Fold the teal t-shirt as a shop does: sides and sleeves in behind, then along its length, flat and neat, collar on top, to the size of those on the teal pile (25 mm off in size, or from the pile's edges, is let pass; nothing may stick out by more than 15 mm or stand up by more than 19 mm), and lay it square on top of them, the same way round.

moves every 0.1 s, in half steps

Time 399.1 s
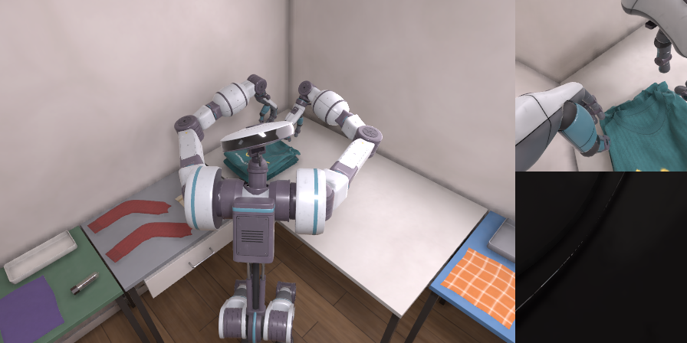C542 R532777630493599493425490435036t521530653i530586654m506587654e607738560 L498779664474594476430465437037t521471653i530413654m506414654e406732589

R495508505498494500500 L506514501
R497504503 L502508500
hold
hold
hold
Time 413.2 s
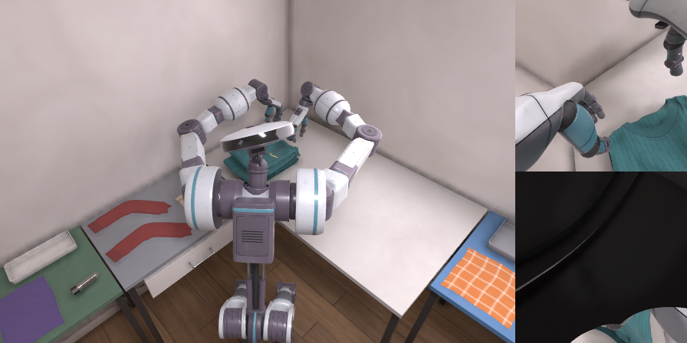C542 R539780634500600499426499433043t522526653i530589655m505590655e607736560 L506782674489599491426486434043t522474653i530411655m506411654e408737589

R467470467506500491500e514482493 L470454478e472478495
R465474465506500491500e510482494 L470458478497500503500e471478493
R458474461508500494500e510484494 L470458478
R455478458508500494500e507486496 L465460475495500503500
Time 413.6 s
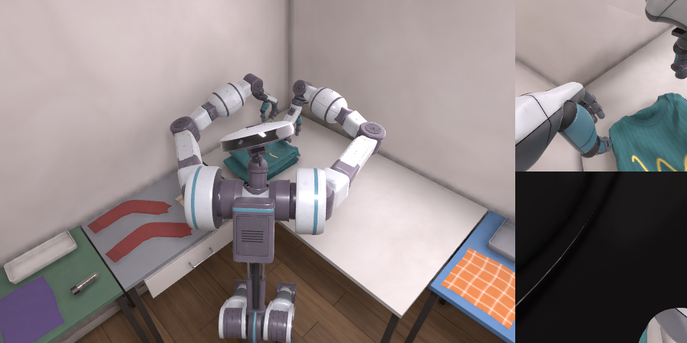C542 R531774626506600505426508434043t522526653i530589655m505590655e610732559 L500773670487599490427484434043t522474653i530411655m506411654e401733587

R455480456506500491500e505484497 L464462472495500503500
R453480455506500491500 L462462472495500503500
R454484454506500493500 L460466471495500503500
R454488454508500494500 L458468471495500503500
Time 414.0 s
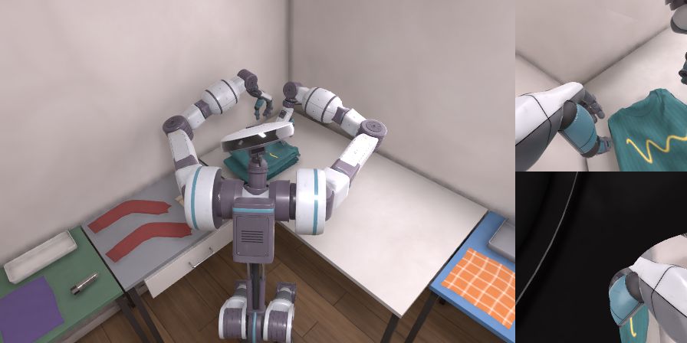C542 R522770617513599511427517434043t522526653i530589655m505590655e610729558 L492765664486598487427481434043t522474653i530411655m506411654e393730585

R453490455508500494500 L458470469497500503500
R453492455506498493500e490484508 L458474469497500503500
R453492455505498495500e488484507 L456476469497500503500e461482484
R455494458505500495500e487488509 L456478469495500503500
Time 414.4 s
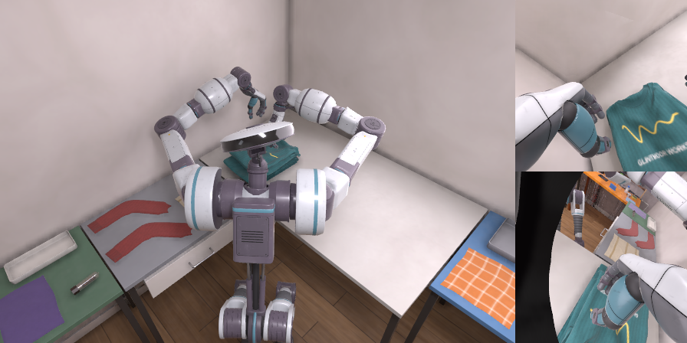C542 R512768608518597516428524435043t522526653i530589655m505590655e608726560 L483759657483598486427478435043t522474653i530411655m506411654e385727582

R455494458505500495500e485490511 L456478469
R455496456504500493500e483490512 L457484467
R455494456506500493500e478484513 L456478469498500501500
R453496455505500495500e478486513 L455484466497500503500
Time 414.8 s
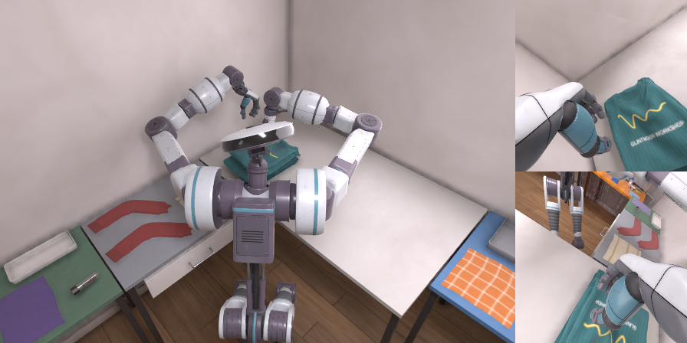C542 R503767599523595520429531436043t522526653i530589655m505590655e604724562 L474755650482597484428476435043t522474653i530411655m506411654e376725577

R455496456505500495500e476486515 L457486467
R460498461503500495500e476488515 L460488470498500501500
R467500467503500497500e476488513 L465492475
R473500475502500499500 L470494478498500501500
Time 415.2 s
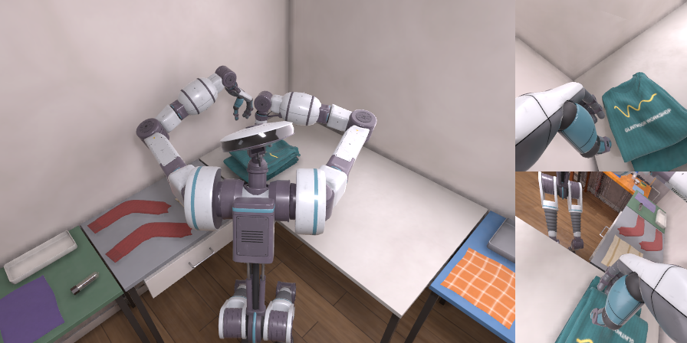C542 R494766591527593524431536438043t522526653i530589655m505590655e599720565 L465752644481597484428475435043t522474653i530411655m506411654e368724573

R479500478502500499500 L476496482
R483500484 L483496485
R488500489 L487498493
R493500494500500500500 L495500497
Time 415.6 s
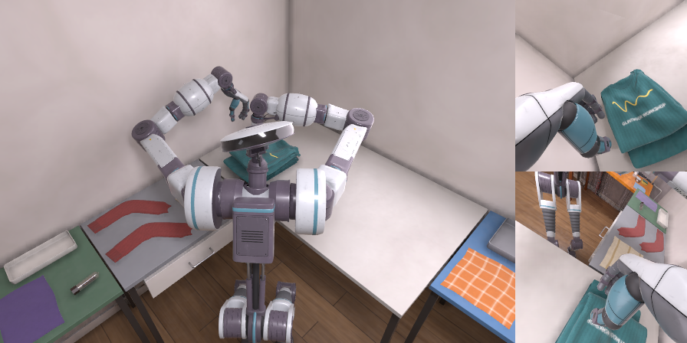C542 R491766587528593525431537438043t522526653i530589655m505590655e597720567 L461751641481597483428474435043t522474653i530411655m506411654e364724570

hold
hold
R500502500i500498500m500498500 L499502498t500499500i500501500m500501500
R496504499500500498500i500499500m500499500 L497506495502500499500t500498500
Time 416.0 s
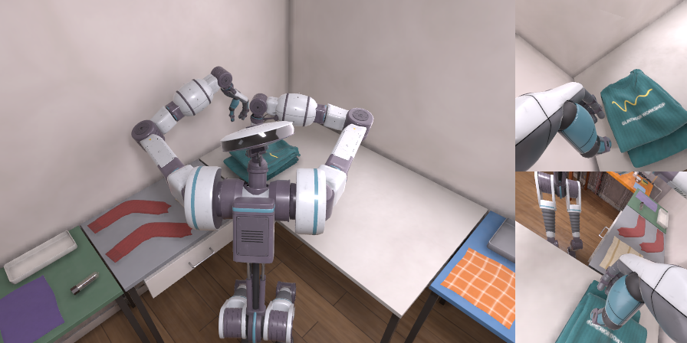C542 R490766587528593525431537438042t522526653i530589655m505589655e596720567 L461752640481597483428474435042t522473653i530411655m506411654e364725570

R492508498t500504500i500497499m500498499 L493512494503500495500t500494499i500503499m500502499
R490508498503500497500t500500501i500499500 L488516491506500493500t500499500i500501500m501500500
R491512496t499500500 L484520490506500491500t500496500i500502500m500501500
R489514495503500497500t500504499i500497500m500498500 L485522486508500492500t500501501i500499501m500500501
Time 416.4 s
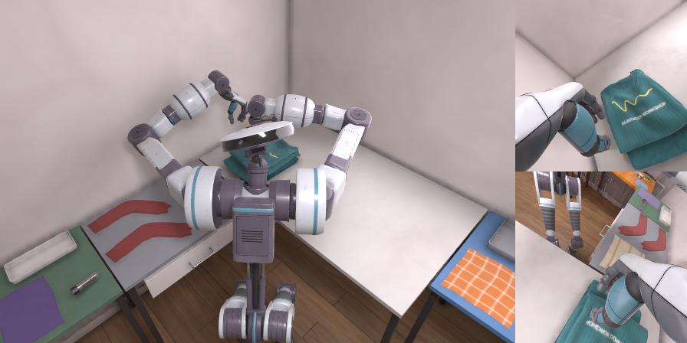C542 R489768587530592526432540439040t521527653i530587655m505588654e595720568 L459755639485598487427480435037t522470653i530413654m506412654e359728566

R487518495503500497500t500501500i501500500m500500501 L483528484509500490500t500501500i500500501
R484518496505500495500i500501500 L482532483512500486500
R484520496505500495500 L480534483512500486500i500501500
R485520494505498495500 L480534483512500486500
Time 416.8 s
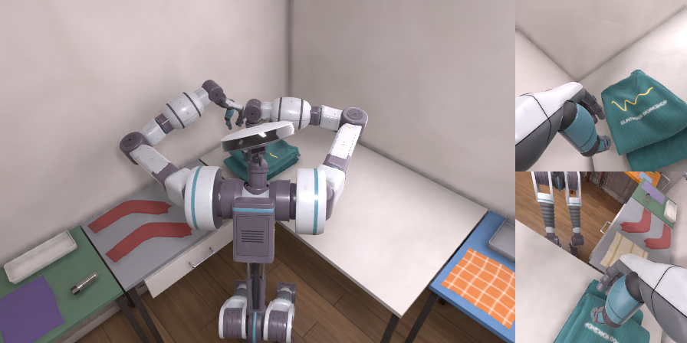C542 R486772586533590529433544440038t521528653i530587655m505587655e591720570 L455761636493600494426491433038t521471653i530413655m506412655e350733558

R487522495503500495500 L483534484512500486500
R488522497503500495500 L483534485512500484500
R488522497505500497500e484496506 L485532486512500484500e457516448
R488520497505500497500 L485534486512500484500
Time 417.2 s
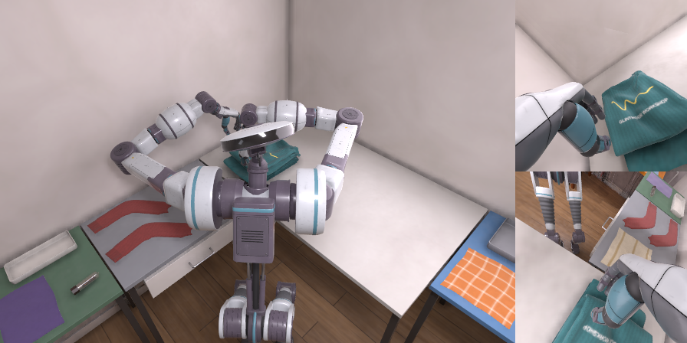C542 R483777585536588532435548441039t521528653i530587655m505587655e587721571 L452768633503600503426505433038t521471653i530413655m506412655e341738548

R490520498505500495500 L487532486514500485500
R490522498503500495500 L487534486514500485500
R488524499503500495500 L486534488514500485500
R488524499505500495500 L486536490515500483500
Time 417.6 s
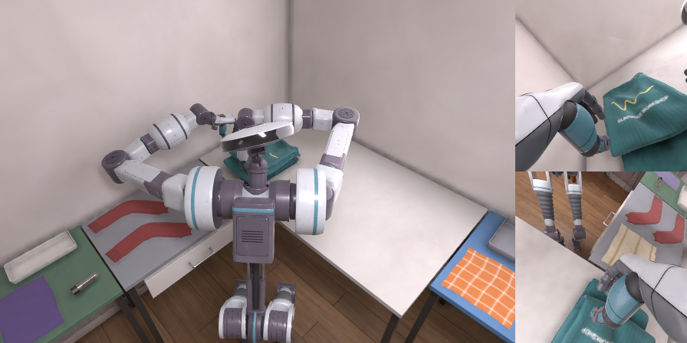C542 R481781585539585534437552443039t521528653i530587655m505587655e584721573 L450775630514598513427519434038t521471653i530413655m506412655e334741537

R490524500505498495500 L488534489515500481500
R492524500505498495500 L489534487515500481500
R492524500503500497500 L489534487515502483500
R494524500503500497500 L490536491516500483500
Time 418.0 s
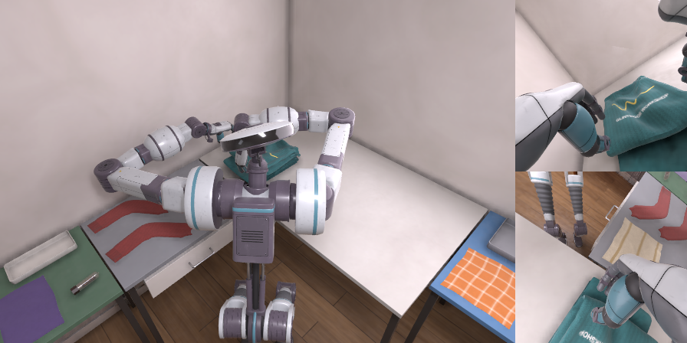C542 R479786585542583537439556444039t521528653i530587655m505587655e580723574 L448781628526594523430535438038t521471653i530413655m506412655e328744527

R498524501503500497500 L491536494515500483500
R500524500 L493536494515500483500
R502524500502500499500e502504500 L495538495514500485500
R503524503 L499540498511500488500
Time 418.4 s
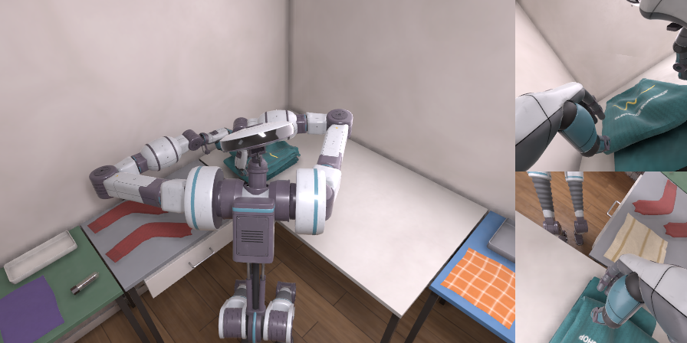C542 R479791585544581538440558445039t521528653i530587655m505587655e579724575 L447789627537587533435549442038t521471653i530413655m506412655e325746519

R503522505 L501538502509500490500
R505520505 L505534505508500492500
R505518505 L507530506506500493500
R505514505 L507524504503500495500
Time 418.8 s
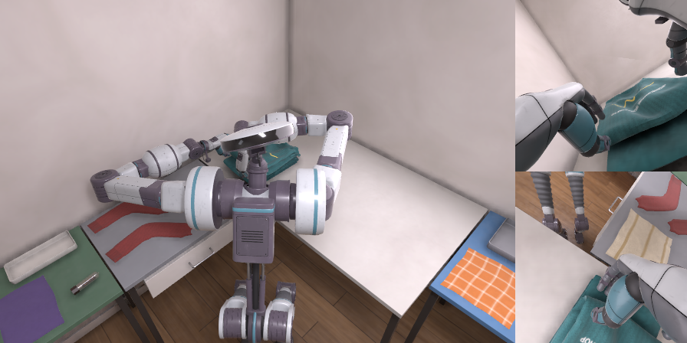C542 R480796586544581539440559446039t521528653i530587655m505587655e579726575 L448796628542582538439557445038t521471653i530413655m506412655e325750518

R503510503 L503516503503500497500
R504508501 L501512502502500499500
R502504500 L501506504
hold
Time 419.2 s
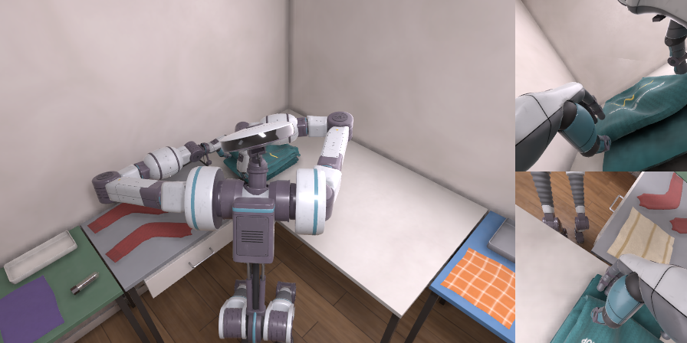C542 R481797587544581539440558446039t521528653i530587655m505587655e580728575 L449798629543581539440558446038t521471653i530413655m506412655e326752519

hold
hold
R501504502 L502504500
R505508505 L503508503
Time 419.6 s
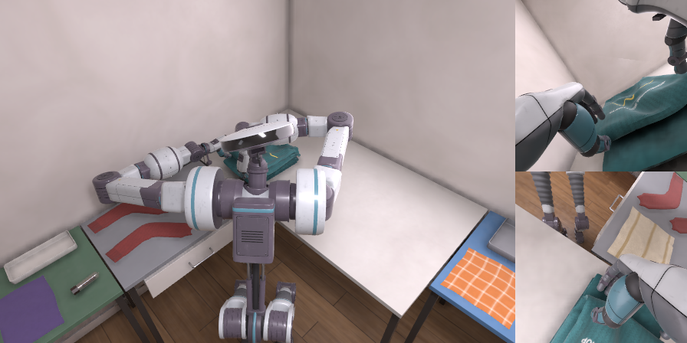C542 R481798587544581539440559446039t521528653i530587655m505587655e580728575 L449799629543581539440558446038t521471653i530413655m506412655e326753519

R508512508 L507514506
R510514509 L509516506
R509514506 L507516506
R507510506 L503512505
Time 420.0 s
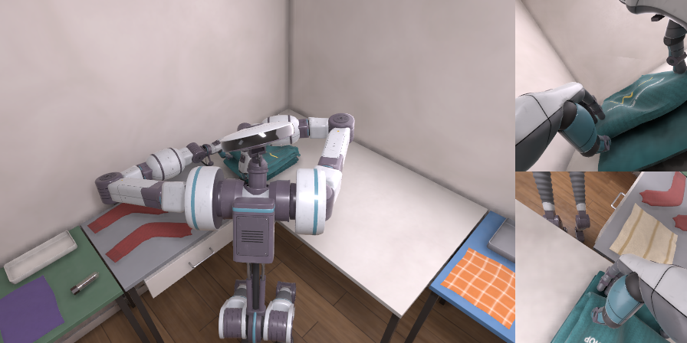C542 R483801589544581539440558446039t521528653i530587655m505587655e581729574 L451802630543581539440558446038t521471653i530413655m506412655e327755520

R503506503 L501506502
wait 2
Rm500500499
Rt500502500i500498500m500497500 Lt500499501i500503500m500502500
Rt500506500i500495500m500495500 Lt500496501i500507500m500506500
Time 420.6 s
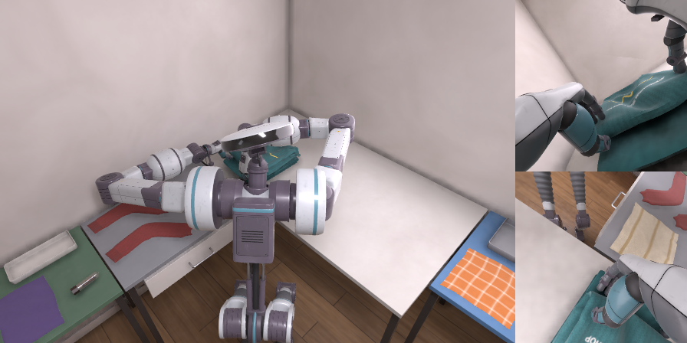C542 R483801589544581539440558446036t521529653i530586655m505586655e582730574 L451802630543581539440558446036t522470653i530415655m506414655e328756520

R500502500i500495500m500495500 L502502500t500495500
R500504502t500505500i500495500m500494500 L501504502t500494500i500507500m500506500
R501506502t500504500i500495500m500495500 L501504502t500494500i500507500m500506500
R501506502t500504500i500495500m500495500 L501504502t500495500i500507500m500506500
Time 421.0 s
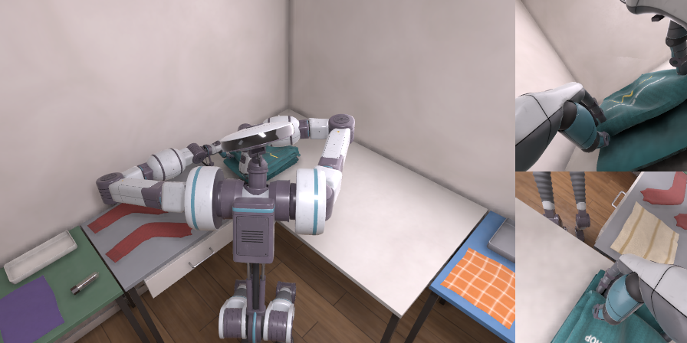C542 R483802589544581539440558446023t522536653i530579655m506578655e582730574 L451803631543581539440558446020t522463654i530424655m506422655e328756521

R502506500t500505500i500495500m500494500 L504504501t500495499i500507499m500506499
R502506500t500505500i500495500m500495500 L503504503t500494499i500507499m500506499
R502506500t500505500i500495500m500495500 L501504502i500507500m500505500
R501506502t500505500i500494500m500495500 L501504502m500504500
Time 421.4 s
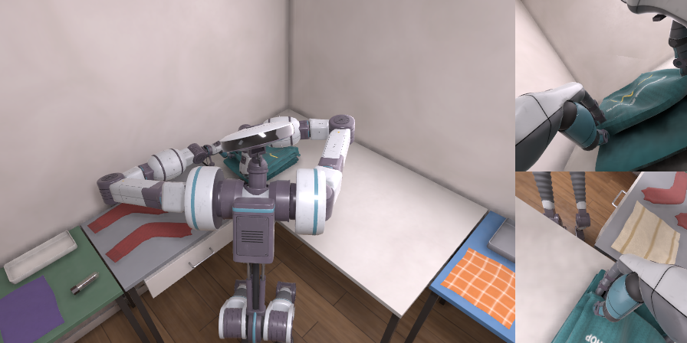C542 R483803589544581539440558446011t522541654i530573655m506571655e582731574 L452804631543581539440558446010t522459653i530430656m506428655e328757521

R501508502t500506500i500494500m500495500 L502504500t500496500i500507499m500505500
R501508502t500506500i500494500m500495500 L501504502t500495500i500509498m500506500
R502506500t500507499i500493499m500495500 L501506502t500499500i500504499m500506500
Rt500504499i500493499m500494500 Lm500507499
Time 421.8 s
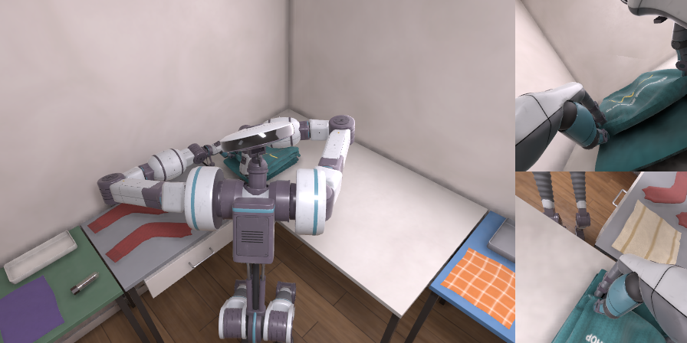C542 R484804589544581539440558446004t521543655i530568655m505566655e582732574 L452804631544581539440559446006t521459654i530433656m506433656e329758522

R501504502i500492499m500494500 L501506502m500507499
Rt501507498i500496499m501498499 Lt501493498i500506498m500502498
Rt501513497i500494498m501497498 Lt501489498i499508498m500502498
Rt501517496i499493497m501496497 Lt501487497i499509497m500503497
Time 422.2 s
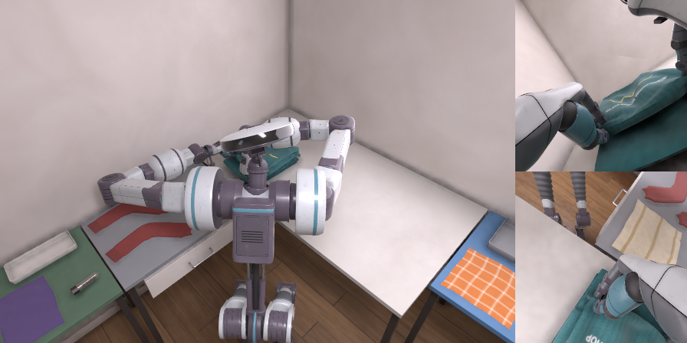C542 R484804589544581539440559446003t521542655i530566656m506565655e582732574 L452804631543581539440558446005t521459654i530434656m506434655e329758522

hold
Li500509497
Lt502488497
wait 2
Lm501505498
Rt502520494i500488496m500493497 Lt502483495i499512495m501507497
R500500500t503529490i499483493m500490495 L500502502t503474491i498518493m501509496
Rt504532488i499480492m501489495 Lt504471489i498520491m501510495
R500498500 L500500502
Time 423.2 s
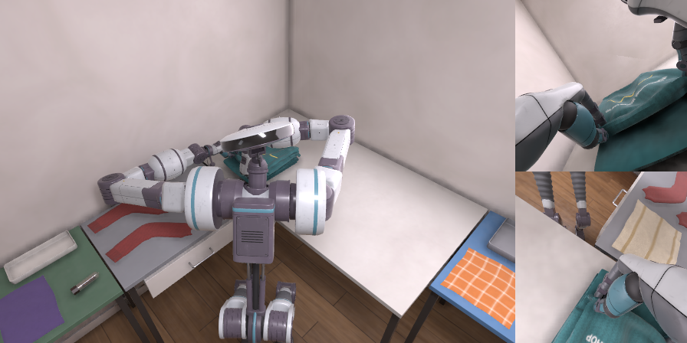C542 R484804589544581539440559446002t520544655i529566655m505566656e582732574 L452804631543581539440558446003t519458654i527435655m506434655e329758522

R500498500t504532488 L498498500t505471489m501510495
R498498500
R497498497m500488494 L497498497
R495496495e493488502 L495498495
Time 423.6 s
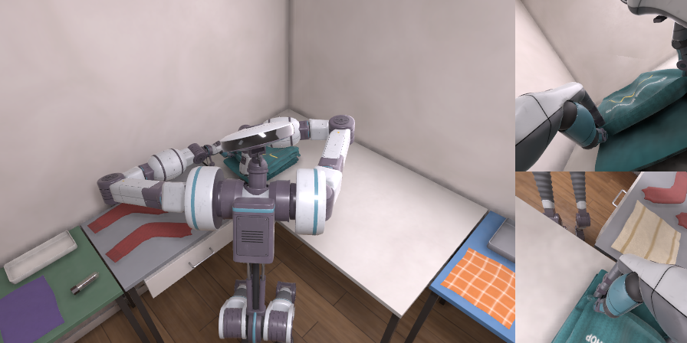C542 R483803589544581539440559446002t521544655i531565656m506566656e582731574 L452804631543581539440558446003t519457653i525435655m506434655e328757521

R496496493e493490502 L494496492
R494496492 L494496492
R492496490 L492496490
R488494489 L490496489
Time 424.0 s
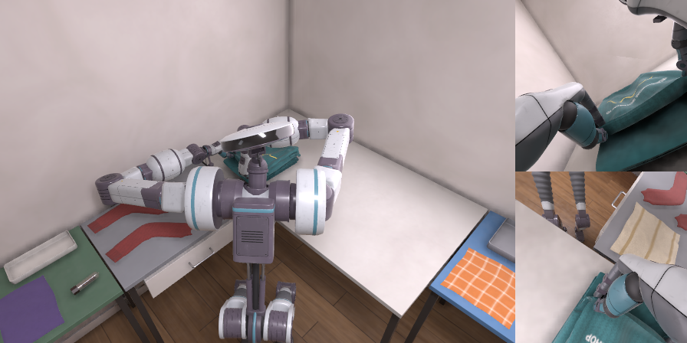C542 R482802587544581539440559446002t521544655i531565656m506566656e581730574 L450803629543581539440558446003t519457653i525435655m506434655e327756519

R489496487 L489496487
R487500486 L487498485
R487500486 L487498485
R487500486 L489500487
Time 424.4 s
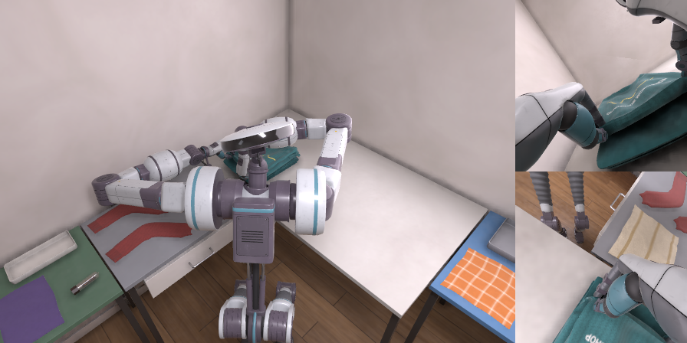C542 R479802585544581539440559446002t521544655i531565656m506566656e578730575 L448802626543581539440559446003t519457653i525435655m506434655e325754516

R489500487 L489502487
R487502486 L487502485
R489500487 L487500486
R488500489 L489500487
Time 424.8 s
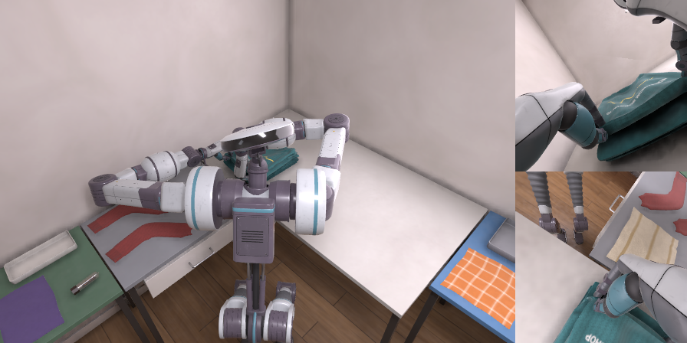C542 R477802582544581539440559446002t521544655i531565656m506566656e576731576 L445802624543581539440558446003t519457653i525435655m506434655e323751513

R490500491 L492502490
R492502492 L494502492
R494502492 L493500494
R495500495 L495500495
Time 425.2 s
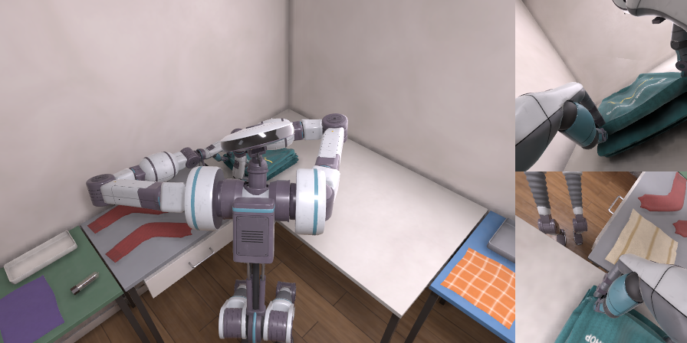C542 R475802580544581539440559446002t521544655i531565656m506566656e575731576 L444802622543581539440558446003t519457653i525435655m506434655e322749512

R497500497 L497502495
R499500498
hold
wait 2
R500500500t503523491i499490495m501495496 Lt504480493i504513495m500503497
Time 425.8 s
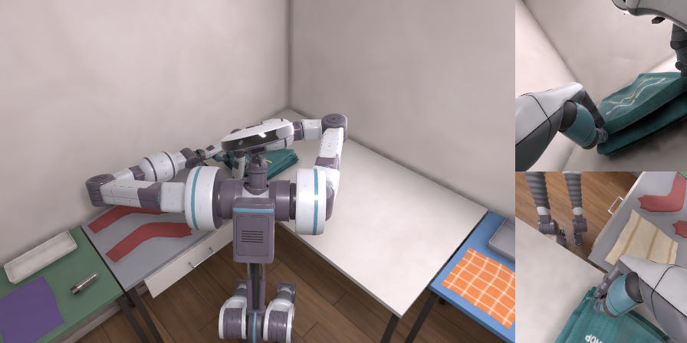C542 R475802580544581539440559446002t521544655i531565656m506566656e574731576 L443803621543581539440558446003t519457653i525435655m506434655e322749511

Rt501503497i499506499m500510499 Lt503498498i504495499m500490499
R500502500t500488498i499518500m500514499 Lt502512500i503480500m500485500
Rt500483500i499519500m500519500 L500502500t501515500i501481500m500486499
Rt500482500i500517499m500514500 Lt501515500i501482499m500486500
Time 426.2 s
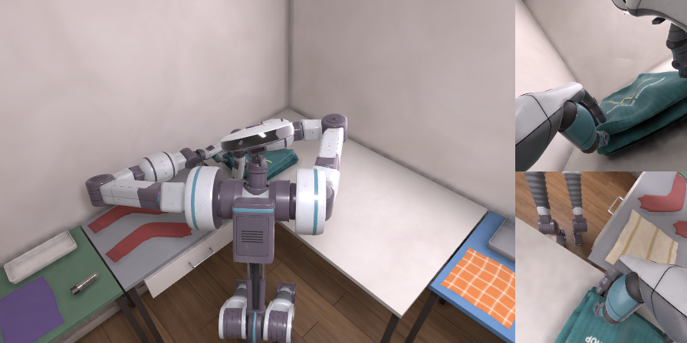C542 R475803580544581539440559446024t521535653i530578655m506581655e574731576 L443803621543581539440558446026t521466653i530419655m506420654e322749511

Rt500493500i500512499m500507499 Lt500507500i500493499m500492500
Rt500499500i500510500m500503500 Lt500505501i500498500m500496501
Ri500502500 Lt500504501
R500498500i500499500m500499500 L498500500
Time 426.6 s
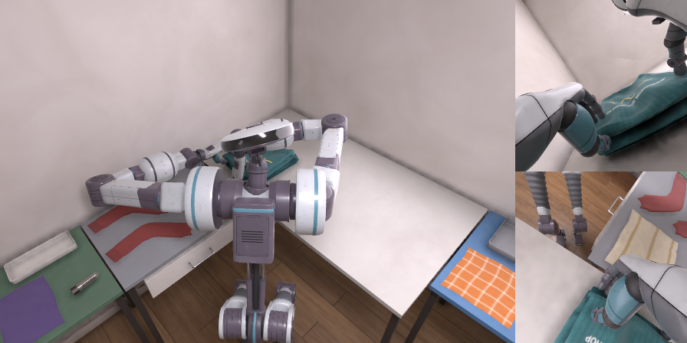C542 R475803580544581539440558446041t521528653i530591654m506588654e574731576 L443803621543581539440558446038t522470653i530412655m506412654e322749511

R498498500t500501500i500497501m500499500 Lt500504501i500501500
R495496497 L497498497
R493496494i500498500 L493496494
R492492492i500499500 L493496494
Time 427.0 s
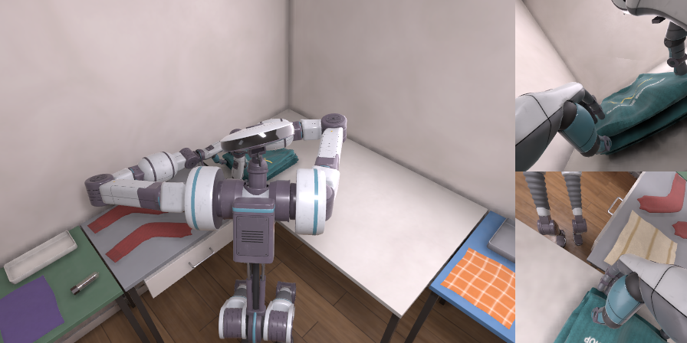C542 R474802579544581539440558446038t521529653i530588655m506587654e573731577 L443802621543581539439558446040t521473654i530413655m506412654e322748510

R490490491 L493494494t500499500
R486486488 L492492492t500498500
R482484483e480486505 L488488489
R480476483500500502500e484482504 L487486486
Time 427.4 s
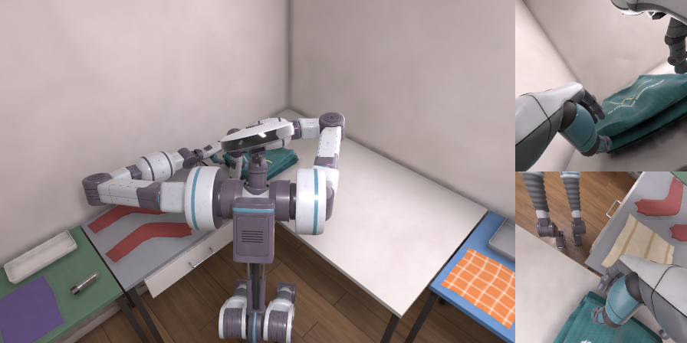C542 R471799577544581539440558446038t521529653i530587655m506587654e571729577 L441800619543581539440558446039t522472654i530413655m506412654e321745508

R483470485 L485484486
R494462490497504503500 L487480486498500501500
R505456497495508505500e506492501 L490478489e492468490
R516450502492512508500e533484490 L496474493497500503500e493474494
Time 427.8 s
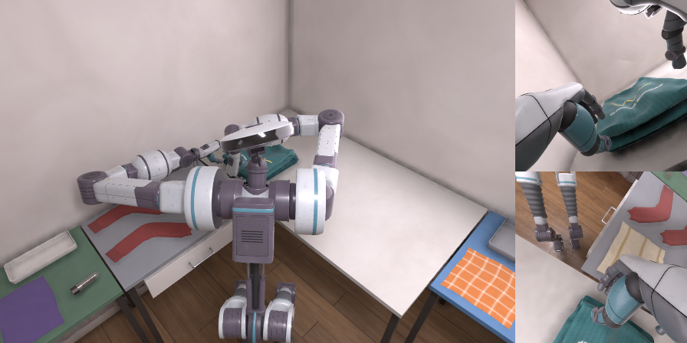C542 R469791574543583536437556446038t521529653i530587655m506587654e571726577 L438797616543582538439558445039t522472654i530413655m506413654e319739506

R522448501491516510500 L499472498497500503500
R525448500491522512500 L504472499494500507500
R525454498491524510500 L503468503492500508500
R527460500494524509500 L505466503492500508500
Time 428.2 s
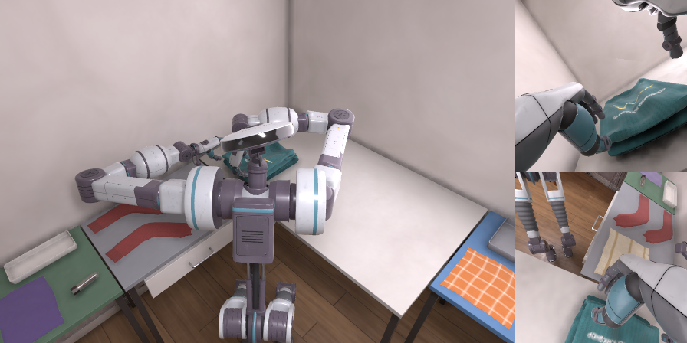C542 R474781574540588525426547453038t521529653i530587655m506587654e581724574 L438790616539585536437553443039t522472654i530413655m506413654e319736506

R526466502496522509500 L505466503491500510500
R530470505496522509500 L505466503489500512500
R533472508496524509500 L505466505489500512500
R535474509496526507500e549488475 L507470506489500512500
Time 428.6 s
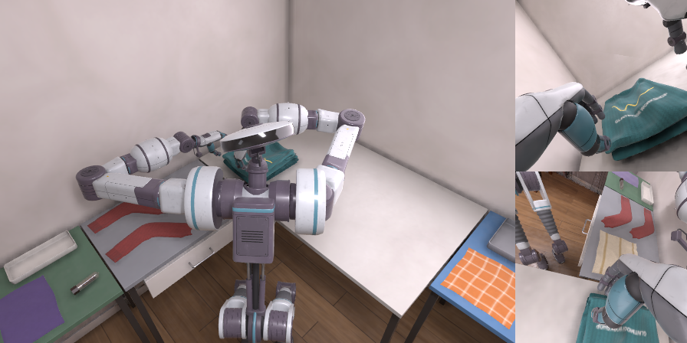C542 R480774574538591516416541465038t521529653i530587655m506587654e591723570 L438784617532590529433544440039t522472654i530413655m506413654e320735509

R537474509496528507500 L507470506491500510500
R538474512498528508500 L507470506491500510500
R542478513498528508500 L506474508491500510500
R544478515498528508500 L510474511491500510500
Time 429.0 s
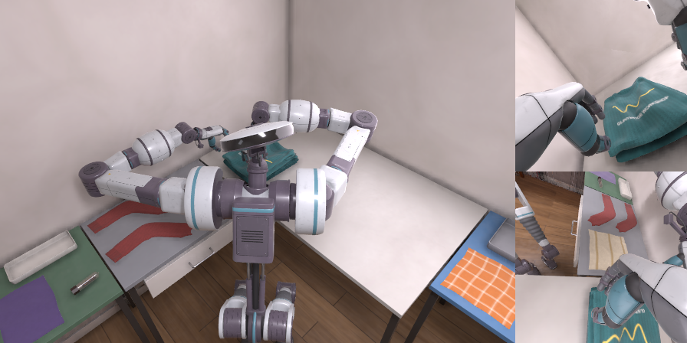C542 R488769576535594507408535482038t521529653i530587655m506587654e602721564 L439778618525594523430534437039t522472654i530413655m506413654e321735514

R546478515498530508500 L514476512489500510500
R546480515500530508500 L513474514489500512500
R546482515500530506500 L515474516491500512500e520492546
R545484517500530506500 L515474516491500512500
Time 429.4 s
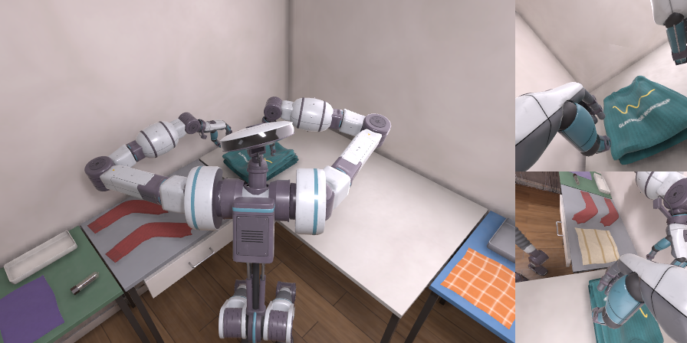C542 R498765579530595499405530502038t521529653i530587655m506587654e613721556 L442773620518597516428524435039t522472654i530413655m506413654e325735523

R543484517500530506500e547492460 L514476518491500510500
R543484517500530506500e547492458 L516478518489500510500
R543486519502528507500e541492459 L518478521489500512500
R541486518502528507500 L518478521491500512500
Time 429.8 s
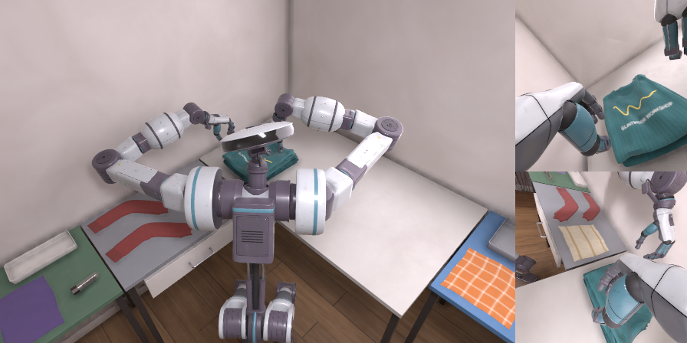C542 R506762582525597494406525523038t521529653i530587655m506587654e623720547 L444768624511599509426514434039t522472654i530413655m506413654e330733533

R541488516502528507500 L520480519491500510500
R541490516503528505500 L518482517491500510500
R539488518503528505500 L516478518491500510500
R539488518503530505500 L516480518491500510500
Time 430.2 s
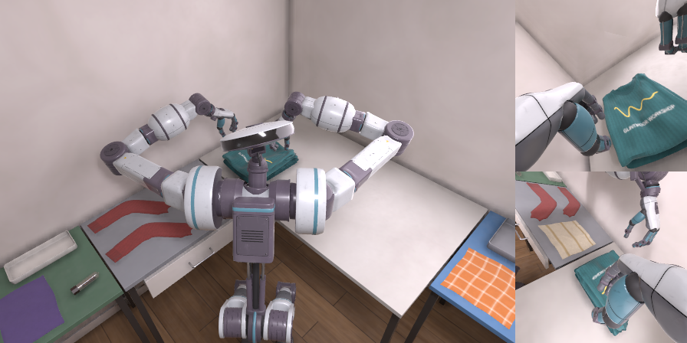C542 R515759586519598491412521542038t521529653i530587655m506587654e630720539 L448764628503600502426504433039t522472654i530413655m506413654e336731542

R541488518505530505500 L518480519491500510500
R541488518505528505500 L518480517491500510500
R541490518505528505500 L518480517491500510500
R541490518503530505500 L518480519493500511500
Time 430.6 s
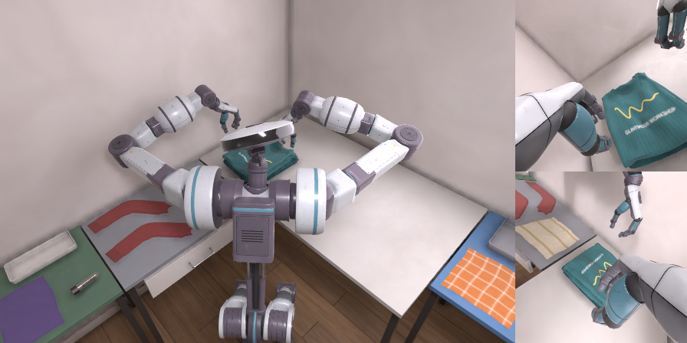C542 R523757590513599490422516561038t521529653i530587655m506587654e637720531 L451760631496600496426494433039t522472654i530413655m506413654e343729551

R540490520503530505500e526492463 L520482519493500511500
R540492520505528503500 L520482519492500508500
R540492520505528503500 L520482519492500508500
R538492520505530503500 L520482519493500511500
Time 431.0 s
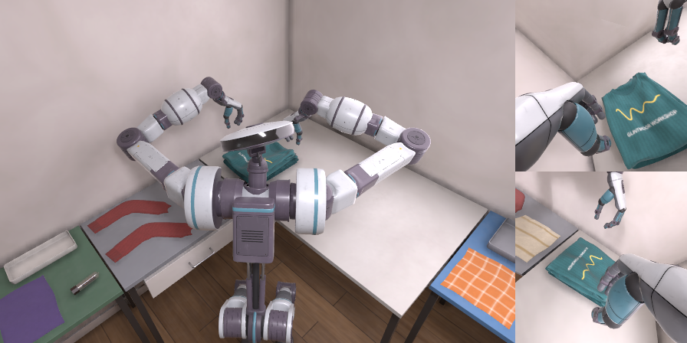C542 R531755594508599490437512577038t521529653i530587655m506587654e641719524 L455756635490599490426486434039t522472654i530413655m506413654e351726559

R540494522506530501500 L520482519493500511500
R536494519506526501500 L518486517494500509500
R533496518504524501500 L517488516494500507500e529482524
R525498514504520501500 L513490514495500505500e528480521
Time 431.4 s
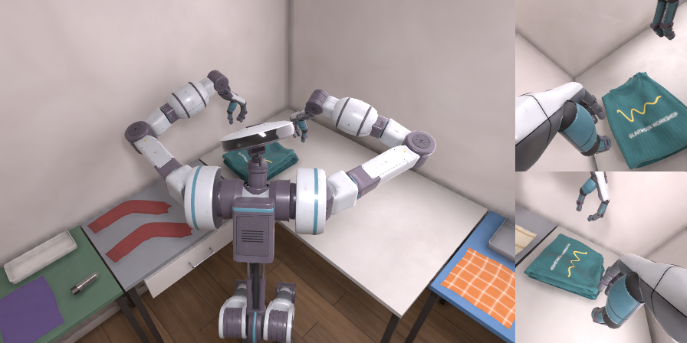C542 R539754598504600492453509588038t521529653i530587655m506587654e644720519 L459753638483598485427478435039t522472654i530413655m506413654e359722566

R522498512504516501500 L512490511497500505500
R517496508502512500500 L508492508497500503500
R513500507500508500500 L507496506
R505500505500504500500 L503498505500500502500
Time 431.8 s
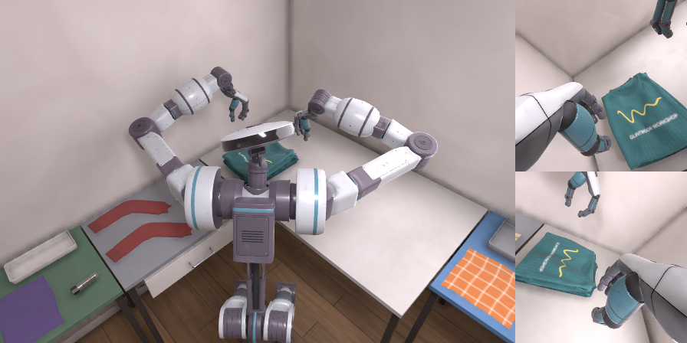C542 R543754600503600493462508592038t521529653i530587655m506587654e645720518 L461751640481597483428474436039t522472654i530413655m506413654e363720569

hold
hold
hold
R500502500500496498500 L504500501
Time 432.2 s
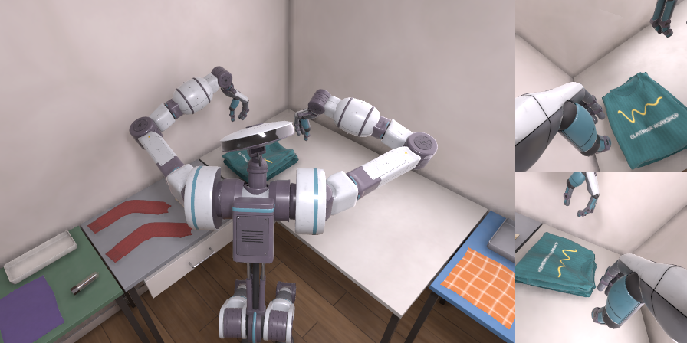C542 R543754601503600493462508592038t521529653i530587655m506587654e645720518 L461751641480597483428474436039t522472654i530413655m506413654e363720569

R501502504500492500500 L507502504
R500504508500488500500 L512504509
R501506511500482500500e500500500 L516504512498500501500
R501508513500476500500e500500500 L521506515
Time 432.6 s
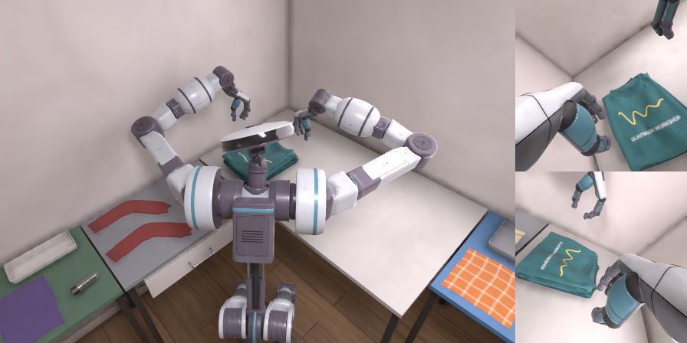C542 R543754602504600493454508589038t521529653i530587655m506587654e645720518 L463752642480596482428473436039t522472654i530413655m506413654e366720571

R501508515500472500500 L525508516
R498510516501468502500 L528508519500500502500
R500512518501466502500 L530512520
R501512521500464502500 L532512522500500502500
